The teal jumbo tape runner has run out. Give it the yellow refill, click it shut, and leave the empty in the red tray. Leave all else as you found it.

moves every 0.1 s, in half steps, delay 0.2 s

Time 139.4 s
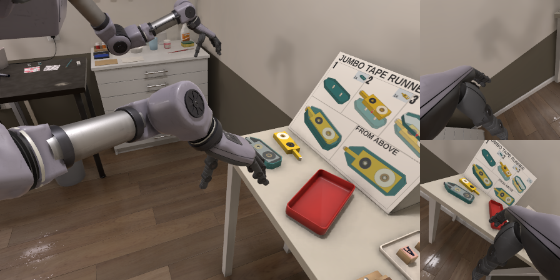C535 R509596354500600500595500533096t515488623i526605624m505606625r484606622l460602603e427533289 L501593565500600500405500467096t515512623i526395624m505394625r484394622l460398603e411565517

hold
Lt507496501i500497499m500499500
Lt537474501i501491496m500491499r500496499
Lt557443487i503475486m500478495r499486495l499495497
Lt549419466i504468477m500462483r497472485l498490493
Lt509414454i503471476m500465480r497470480l496484486
Lt485441465i502486486m500479484l496484484
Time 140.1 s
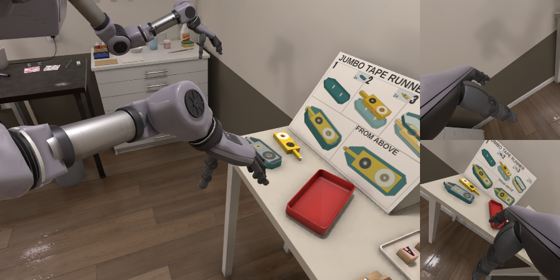C535 R509596354500600500595500533096t515488623i526605624m505606625r484606622l460602603e428533289 L501593565500600500405500467088t554487623i527384620m505383624r483388620l460397602e411565517

Li500497497m500492492r499491492l498493493
Lt489491496i500502502m500500499l499497497
Lt493502506i499508508m500529517r501512510l500501501
Lt490511513i498516514m500583513r506556522l506526514
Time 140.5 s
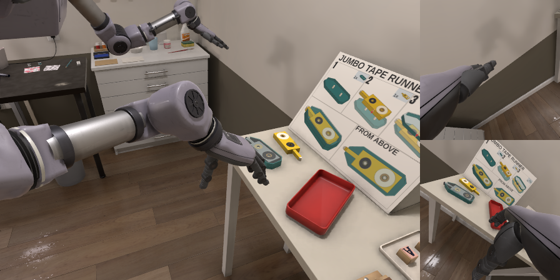C535 R509596354500600500595500533096t515488623i526605624m505606625r484606622l460602603e427533289 L501593565500600500405500467032t564401577i530358599m505349606r480358600l456381590e411565517

Lt483517516i497523516m500605472r509596495l514568506
Lt478519514i498517511m500573442r507587453l516577470
Lt484512506i499511506r503544440l509549450
Lt490505500i499508504
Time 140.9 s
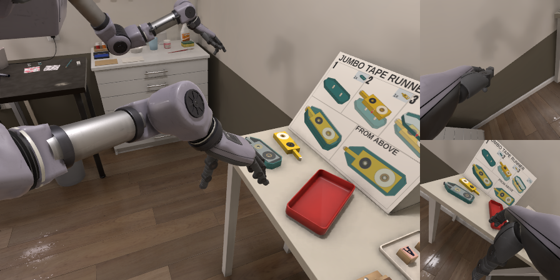C535 R509596354500600500595500533096t515488623i526605624m505606625r484606622l460602603e427533289 L501593565500600500405500467000t550409589i528375614m505435617r486419620l464415605e411565517

Lt497503500m500500493
Lt498502501m500499495r500499496l500500496
Lt499501500i500501500 B495500497
Lm500499498l500500499 B483501489
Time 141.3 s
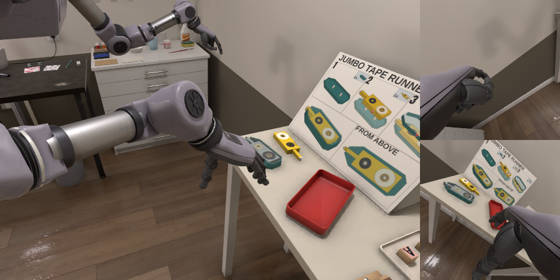C535 R509596354500600500595500533096t515488623i526605624m505606625r484606622l460602603e427533289 L501593565500600500405500467000t533421594i527389621m505461568r489463561l473464556e411565517

B467503478
B454505470
B447506467
B449505468
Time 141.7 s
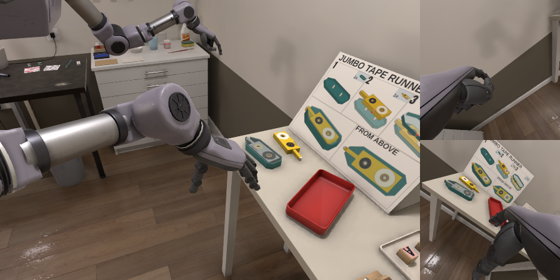C535 R501595349500600500596500530096t515488623i526605624m505606625r484606622l460602603e417532286 L500592560500600500404500471000t533422594i526390621m505460564r489463559l473464554e408565515

B457504473
B471503481
B488502492
hold
